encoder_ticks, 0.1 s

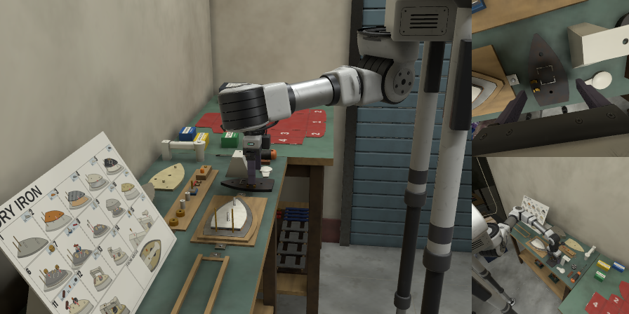R joints -42 88 104 131 100 81 -90, 564 -140 841, 0 0 -100, 0 -100 0, 97. Torso joints 668. Base. Camera 361 1179 1399, 18 -92 -36, -98 -18 -3
1573,3054,3231,3537,3190,2965,1022,97,668,0,0,2048

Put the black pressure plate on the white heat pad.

1570,3042,3260,3534,3223,2951,1021,97,668,0,0,2048
